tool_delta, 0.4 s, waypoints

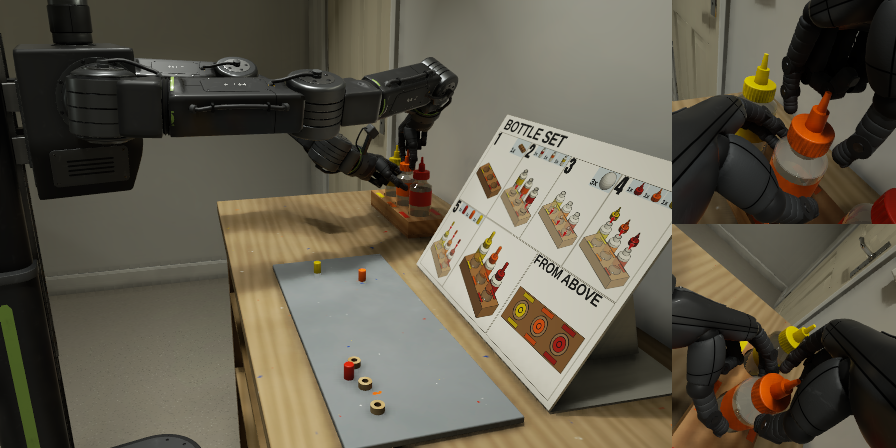R 154 274 1198, 0 100 0, -19 0 98, 28, tips 12 12 104, 13 67 106, 6 37 62, -8 34 56, -18 33 50. L 145 320 1197, 82 58 -6, -7 0 -100, 56, tips 13 -5 104, 20 -74 105, 6 -73 105, -8 -33 55, -18 -33 50. Base. Camera 406, 0 33 94, 100 0 0

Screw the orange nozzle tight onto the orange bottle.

R499500507500500500499t500500500i500500500m500500500r500500500l500500500 L499499508500501500500t500500500i500500500m500499500r500500500l500500500 B500500500
